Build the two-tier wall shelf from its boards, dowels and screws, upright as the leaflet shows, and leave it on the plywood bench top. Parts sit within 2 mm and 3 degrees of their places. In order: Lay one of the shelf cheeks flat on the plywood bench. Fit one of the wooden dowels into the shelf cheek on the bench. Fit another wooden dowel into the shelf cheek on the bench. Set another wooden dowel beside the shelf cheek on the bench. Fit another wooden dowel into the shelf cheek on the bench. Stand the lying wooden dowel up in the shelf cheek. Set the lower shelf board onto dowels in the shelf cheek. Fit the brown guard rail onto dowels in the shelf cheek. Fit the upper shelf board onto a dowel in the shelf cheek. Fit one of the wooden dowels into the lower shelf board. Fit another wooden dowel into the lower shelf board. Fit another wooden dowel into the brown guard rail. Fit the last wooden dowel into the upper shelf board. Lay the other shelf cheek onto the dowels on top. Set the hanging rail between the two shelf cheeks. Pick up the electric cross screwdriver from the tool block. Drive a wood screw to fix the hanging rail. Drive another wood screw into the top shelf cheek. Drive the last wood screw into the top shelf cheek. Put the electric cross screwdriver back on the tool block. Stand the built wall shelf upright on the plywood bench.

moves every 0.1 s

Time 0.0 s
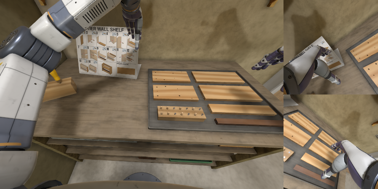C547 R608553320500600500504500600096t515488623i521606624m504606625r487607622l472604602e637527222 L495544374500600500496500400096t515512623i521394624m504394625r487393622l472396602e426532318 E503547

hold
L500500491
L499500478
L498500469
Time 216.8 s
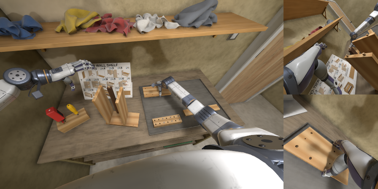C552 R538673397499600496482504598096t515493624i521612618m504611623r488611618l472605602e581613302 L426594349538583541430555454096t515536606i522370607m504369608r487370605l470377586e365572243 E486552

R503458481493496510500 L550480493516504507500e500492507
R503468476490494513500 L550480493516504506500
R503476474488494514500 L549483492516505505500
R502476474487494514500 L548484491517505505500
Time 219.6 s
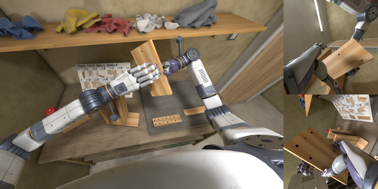C552 R515578339447484417426557536096t515493624i521612618m504611624r487611619l472606601e590609302 L502573332552516584427558535096t515536606i522370607m504369608r487370605l470377585e388600264 E486552

hold
hold
hold
hold
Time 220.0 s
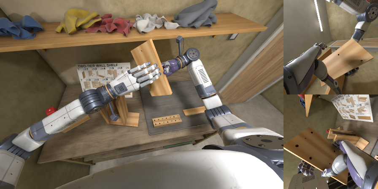C552 R515578339447483417426556536096t515493624i521612618m504611624r487611619l473604602e589609302 L501573332552516584427558535096t515536606i522370607m504369608r487370605l470377585e388600264 E486552

L502500503
L504500508499501500500
L506500513498501500500
L507500516497501499500
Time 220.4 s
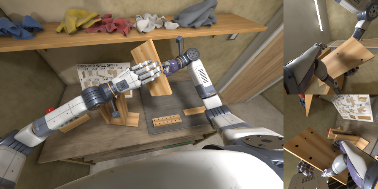C552 R515578339447483417426556536096t515493624i521612618m504611624r487611619l473604602e589609302 L503573335553517583427559535096t515536606i522370607m504369608r487370605l470377585e389598267 E486552

L507501515
L506500512
L506501509
L506502509
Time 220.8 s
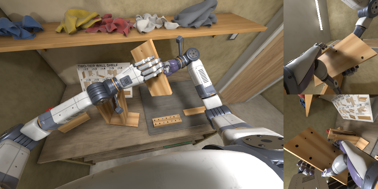C552 R515578339447483417426556536096t515493624i521612618m504611624r487611619l473604602e589609302 L506573341554518582428560534096t515536606i522370607m504369608r487370605l470377585e391596272 E486552

L506502508
L505502508
hold
hold
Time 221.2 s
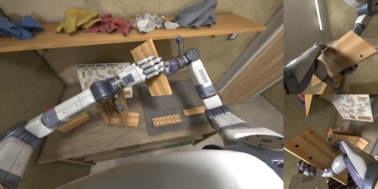C552 R515578339447483417426556536096t515493624i521612618m504611624r487611619l473604602e589609302 L508574343554518582428560534096t515536606i522370607m504369608r487370605l470377585e393596274 E486552

hold
hold
hold
Lt500493507i500513510m500512510r500512510l502511511
Lt500488510
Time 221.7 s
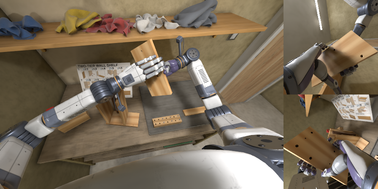C552 R515578339447483417426556536096t515493624i521612618m504611624r487611619l472604602e589609302 L508574343554518582428560534096t515535608i521373610m504372610r487372607l470379588e393596274 E486552

Li500513509m500512509r500512509l501512510
L500500500t500492506i500501501m500513508r500513508l500511508
Lt500495503i500498498m500505503r500502501l500514509
Lt500496502m500498498r500498498l500511506
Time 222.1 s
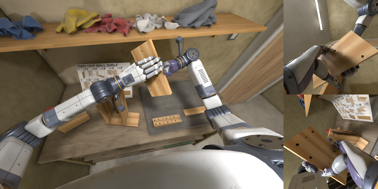C552 R515578339447483417426557536096t517493624i520612618m504611624r487611619l472604602e589609302 L508573343554517582428560535096t515522618i521380615m504384621r487384617l472398603e393596274 E486552

Lt500496502l500508504
Lt500494503l500502501
Lt500492504l500502501
Lt500493504
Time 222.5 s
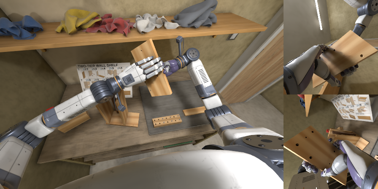C552 R515578339447483417426557536096t517493624i520612618m504611624r487611619l472604602e589609302 L508574343554518582428560534096t515516621i521378614m504380617r487380614l472404606e393596274 E486552

Lt500491503
Rt498555494 Lt500489502
Lt500491501
Lt500498500
Lt500503500
Lt500503499i499504502m500504501r500502501l500485491
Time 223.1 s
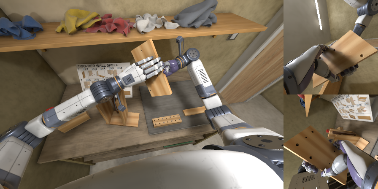C552 R515578339447483417426557536096t516493624i520612618m504611624r487611619l472605602e589609302 L508574343554518582428560534096t515505624i521378614m504380617r487380614l472404607e393596274 E486552

Lt501475501i499516507m500511503r501505502l500483489
Lt503449495i499527509m500517504r501507503l500486491
Lt503445491i499529507m500518503r501508503
Lt503445490i499529507m500518503r500508503
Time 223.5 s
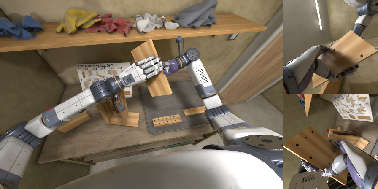C552 R515578339447483417426557536096t516493624i520612618m504611624r487611619l472605602e589609302 L508574343554518582428560534096t515501625i521382616m504382618r488382615l472389597e393596274 E486552

Lm500519503
Rt497555493i502473505r502490503
Lt503446490l500501500
hold
L500500500499500500500
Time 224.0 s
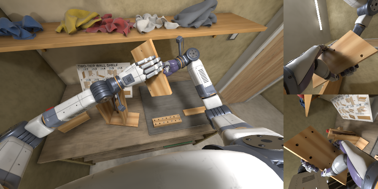C552 R515578339447483417426557536096t516493624i521612618m504611624r487611619l472605602e590609302 L508574343554518583427560534096t515500625i521382616m504383618r487382615l472389597e393596274 E486552

hold
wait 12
Rt497529502i501487504m500483503r501495502l500501500
Rt499500500i500500501m500500501r500500501
Rt500498500i500502499m500502499r500502499l500502499
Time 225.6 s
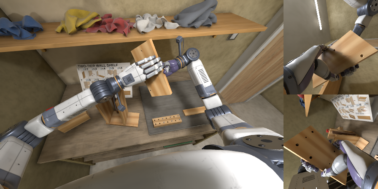C552 R515578339447483417426557536096t516492624i520613618m504612624r487612620l472606601e590609302 L508574343554519582427560534096t515501625i521382616m504383618r487382615l472389596e393595274 E486552

Rt500497499i500504497m500503497r500504497l500504497 Lt502446490i500528507
Rt500491497i501510492m501508493r500508494l500508494
Rt500480490i501514490m501512488r500517486l499512490
Rt501479489m500512489r500510492
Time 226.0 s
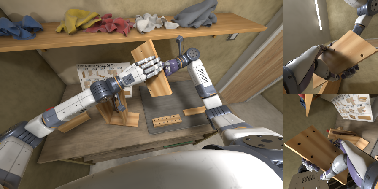C552 R515577339447483417426556536096t516481620i521624611m504621616r487621612l472614595e589609302 L508574343554519582427560534096t516501625i521383616m504383618r487383615l472389596e393596274 E486552

Rt499487491m500505495
Rt498495495m500501500r500499501l499503496
Rt499499498i500499501m500498502 Lt500445490i500527507
R501501503i500496504
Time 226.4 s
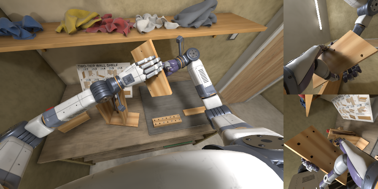C552 R515578339447483417426556536096t515468611i521629607m504626612r487626609l471619590e589609302 L508574343554519582427560534096t516501625i521383616m504383618r487383615l472389596e393596274 E486552

R504503510i500495505
R509505518
R514506524
R514505522
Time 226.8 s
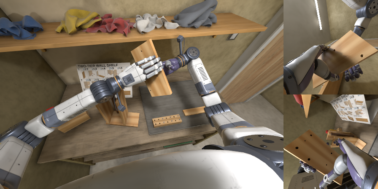C552 R518579346447483417426556536096t515468611i521624612m504625613r487626609l471619591e589607305 L508574343554518582427560534096t515501625i521383616m504383618r487383615l472389596e393596274 E486552

R508502512
hold
hold
R500500499
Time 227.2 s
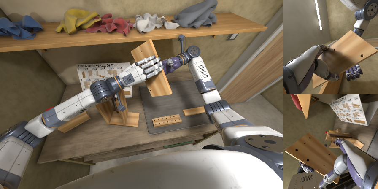C552 R520580349447483417426556536096t515468611i521624612m504625613r487626609l471619591e588605307 L508574343554519582427560534096t515501625i521383616m504383618r487383615l472389596e393596274 E486552

hold
R504504500501500500500t500507506i500488509m500489509r500489509l501488510 L498500501498499500500
R511510499502500500500t500512508 L493500502494499501500
R511513498507499500500t500511507i500486509m500488508r500487508l501489509e511497496 L487501503490498501500
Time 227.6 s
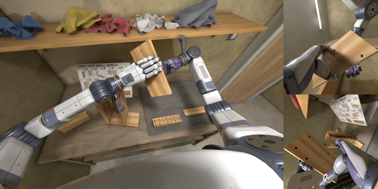C552 R522582348447484417426556537096t515474616i521616619m504617620r487618616l472609599e589606305 L507574343553522582427561531096t515501625i521383616m504383618r487383615l472389596e393595274 E486552

R504513499513497500500t500508504i500485507m500486506r500486506l500488507e512491500 L481501505485496501500
R495512500518496501500i500486505m500487504r500487504l500490506e505492505 L478501506482495501500
R492511501520496501500t500505502i500488502m500488502r500490502 L478501506481495501500
R491510501520495501500t500507503i500488500m500488500r500487501l500492503 L478501505481494501500
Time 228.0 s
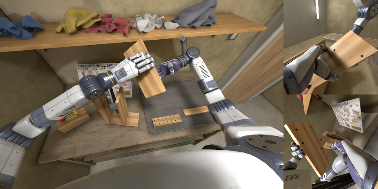C552 R522588348451503413423546545096t515483620i521598626m504601625r487602621l472596607e592603307 L498575346547542578425565511096t515501625i521383616m504383618r487383615l472389596e388592272 E486552

R493509501520495501500t500511504i500490499m500488500r500488500l500495502 L480500504482493501500
R495510500519495501500t500510503i500495500m500495500r500495500 L480499504482492502500
R496510500519495502500t500508502i500497500m500495500r500495500 L482499503483492502500
R497510501519494502500t500508500r500497500 L482500502483491502500
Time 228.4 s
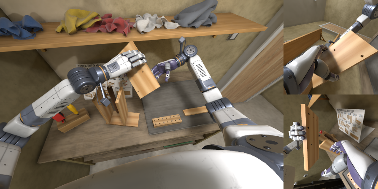C552 R520593349458527413419531549081t515494624i521589625m504591625r487592622l473590609e590603308 L489576347538562569423563487096t515501625i521383616m504383618r487383615l472389596e387590271 E486552

R498509501519494503500t500507501i500496500m500498500 L483500502483491502500
R499509501519493503500t501527501i500486500m500493500 L483500501484490502500
R501509501518493504500t500505500i500501500m500499500 L484501500484489502500
R504508502518493504500 L485501499484489502500
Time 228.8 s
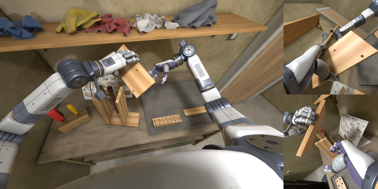C552 R520597349464547420413514547055t516513626i521580625m504585625r488589622l473590609e589603308 L482578347527577557426555462096t515501625i521383616m504383618r487383615l472389596e386587272 E486552

R506508503518493505500t499492499 L485501498484489502500t500445490i500526507m501519504r500507503
R507508504518492505500 L486502497485488502500
R507508504517491505500 L486503497486487502500
R508507504517491506500 L487504496486487502500
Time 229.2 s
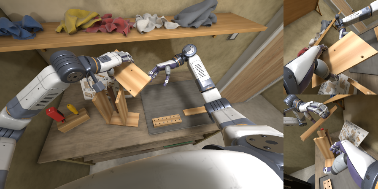C552 R522601351469564430407496538068t515505625i521588625m504588625r488589622l473590609e589604308 L475579345517589542433542439096t513501625i522383616m505383618r487382615l472389596e386584275 E486552

R509506505516491506500 L487505495486487502500
R511506505516491506500e505496500 L487505494486486502500
R511505506516490506500e511491500 L488506493487485503500
R512505506517490507500 L488508491488485503500t503445490r500508503
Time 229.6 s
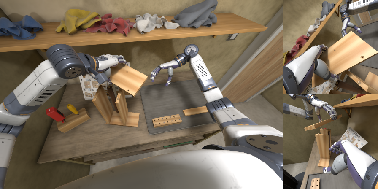C552 R527605354471577443404480522068t515505625i521588625m504588625r488589622l473590609e591602308 L470582342507596526447526420096t513501625i522383616m505383618r487382615l472389596e387580278 E486552

R512505507516490507500 L489509490489485502500
R512504507515490507500 L489510489489484502500
R511504508515489506500e505492503 L489510489489484502500
R511504508516489506500e508489503 L490512488490484502500t504445490
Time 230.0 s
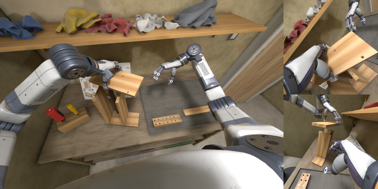C552 R531607358470585457405468502068t515505625i521588625m504588625r488589622l473590609e592600309 L465587338501599511466511407096t513501625i522383616m505383618r487382615l472389596e388579279 E486552

R512504509516489507500e505491503 L490514487490483502500
R511503508514490506500e503494503 L492516487492485502500
R508502506511492505500e505492503 L493519491494489502500
R505501504507495503500e506492502 L496520495496494501500
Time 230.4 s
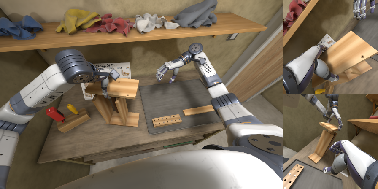C552 R535608361468590470410461482068t515505625i521588625m504588625r488589622l473590609e594597310 L461594332497600500486499401096t514501625i522383616m505383618r487382615l472389596e388580280 E486552

Re504495501 L498519498
L500514499
Lt504445490i499526507m500519504r499508503
hold
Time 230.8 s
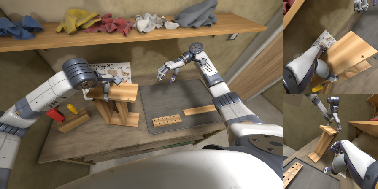C552 R536608362467590471410461479068t515505625i521588625m504588625r488589622l473590609e595596310 L461600332497600498488497401096t515501625i521383616m505383618r487382615l472389596e388583278 E486552

L500499500
hold
hold
L500502499
L500504498500500499500
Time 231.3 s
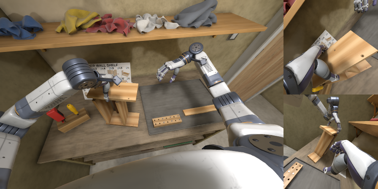C552 R536608362467590471410461479068t515505625i521588625m504588625r488589622l473590609e595596310 L461600332497600498488497401096t516501625i521383616m504383618r487383615l472389596e388583278 E486552

hold
hold
hold
hold
L500500501
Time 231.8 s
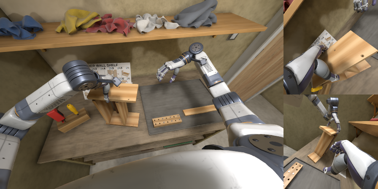C552 R536608362467590471410461479068t515505625i521588625m504588625r488589622l473590609e595596310 L461601331498600498488497401096t516501625i521383616m504383618r487383615l472389596e388584277 E486552

hold
L500501500t501445490r501507503
L500502499
L500502499
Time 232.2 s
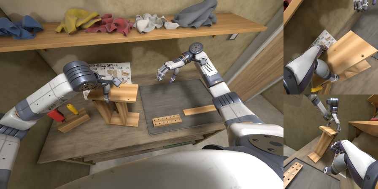C552 R536608362467590471410461479068t515505625i521588625m504588625r488589622l473590609e595596310 L460602331498600498488497401096t516501625i521383616m504383618r487383615l472389596e388584277 E486552

L500502500
L500503500
L500503500
L500502500
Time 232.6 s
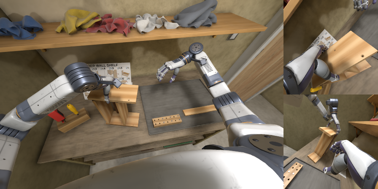C552 R536608362467590471410461479068t515505625i521588625m504588625r488589622l473590609e595596310 L460603332497600498488498401096t516501625i521383616m504383618r487383615l472389596e388585276 E486552

L500502500
hold
hold
hold
L500503501
